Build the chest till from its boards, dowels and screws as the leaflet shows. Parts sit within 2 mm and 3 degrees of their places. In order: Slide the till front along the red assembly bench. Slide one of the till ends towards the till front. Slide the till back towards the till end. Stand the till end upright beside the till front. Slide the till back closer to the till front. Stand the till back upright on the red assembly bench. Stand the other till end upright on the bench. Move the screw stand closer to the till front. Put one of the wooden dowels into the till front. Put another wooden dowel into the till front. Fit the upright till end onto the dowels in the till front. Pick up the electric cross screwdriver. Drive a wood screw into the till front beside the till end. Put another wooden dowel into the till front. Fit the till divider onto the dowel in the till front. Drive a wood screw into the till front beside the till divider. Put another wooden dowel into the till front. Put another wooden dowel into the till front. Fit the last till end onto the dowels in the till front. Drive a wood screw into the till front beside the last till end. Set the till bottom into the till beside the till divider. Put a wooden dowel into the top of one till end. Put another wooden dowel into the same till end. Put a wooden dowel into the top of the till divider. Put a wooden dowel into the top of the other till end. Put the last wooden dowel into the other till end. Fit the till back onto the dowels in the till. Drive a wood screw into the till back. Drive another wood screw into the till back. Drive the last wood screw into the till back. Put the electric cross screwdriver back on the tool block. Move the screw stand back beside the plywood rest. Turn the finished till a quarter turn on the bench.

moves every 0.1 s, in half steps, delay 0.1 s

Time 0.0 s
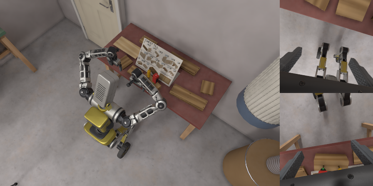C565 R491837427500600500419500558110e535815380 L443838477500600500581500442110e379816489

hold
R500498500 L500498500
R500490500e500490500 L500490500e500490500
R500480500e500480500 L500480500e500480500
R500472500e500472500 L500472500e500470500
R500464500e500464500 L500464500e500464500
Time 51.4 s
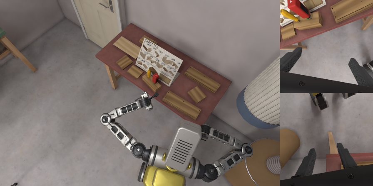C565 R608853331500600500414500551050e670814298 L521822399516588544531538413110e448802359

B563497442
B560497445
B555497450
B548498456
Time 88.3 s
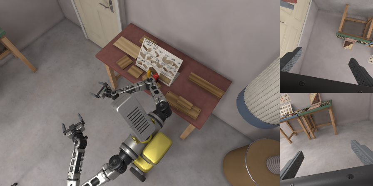C565 R396836425415530544548507588110e510817426 L375798345448530580418508443110e403792230

B569504569
L500500500 B567504567
B565504565
B562504563
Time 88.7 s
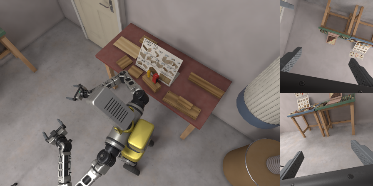C565 R348836415408530524528507596110e459817441 L344798333432530567432508427110e396792226

B558503559
B555503555
B551502550
B545502546
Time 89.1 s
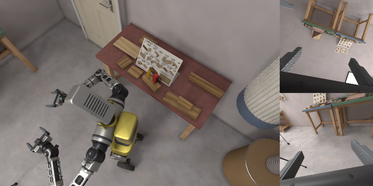C565 R309836398405530507510507599110e413817444 L321798317421530553447508416110e391792222

B540501541
B535501535
R502500501 B529501528
L500500502 B522501522
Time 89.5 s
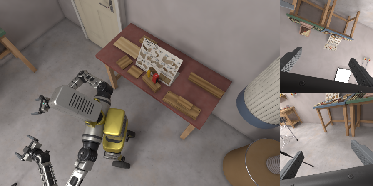C565 R282836381405530494496507600110e377817441 L305798302414530541459508409110e388792218

B516500516
R502498502 L502498502 B509500510
B504500504
B502500497
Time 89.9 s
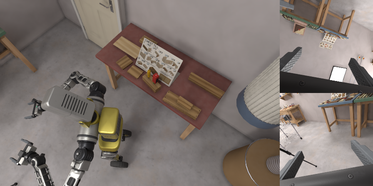C565 R274837375405530489491507599110e369817439 L300798297412530538463508407110e387792217

B504500491
B507500486
B511499481
B514499476
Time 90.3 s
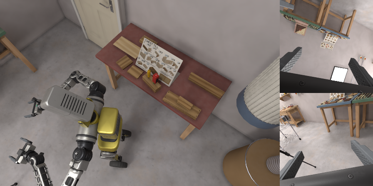C565 R274836379405530492494507600110e370817441 L298798301413530540461508408110e382792218

R500500502 L498500502 B516500471
R500500502 B518500465
B521499460
L499500502 B524499456
